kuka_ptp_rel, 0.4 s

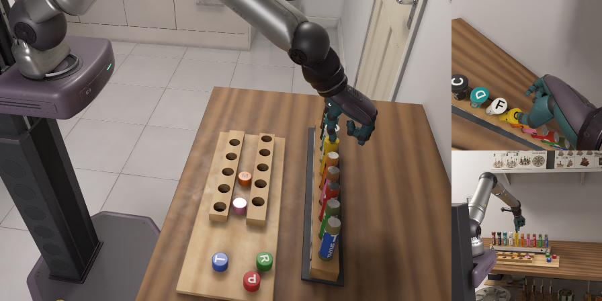R joints 0 54 -14 67 31 27 -28, 749 -65 156, -2 0 -100, 100 -2 -2, 27, tips 15 18 124, 15 77 126, 6 43 74, -10 40 66, -21 39 59. Torso joints 776. Base. Camera 613 -753 685, -14 74 -65, 98 18 -1

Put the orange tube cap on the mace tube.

PTP_REL {A1 10.35, A2 -6.59, A3 11.62, A4 6.90, A5 2.30, A6 3.31, A7 -21.39}
GRIP(27.3)
SET_thumb({thumb_x -0.4, thumb_y 0.4, thumb_z 0.2})
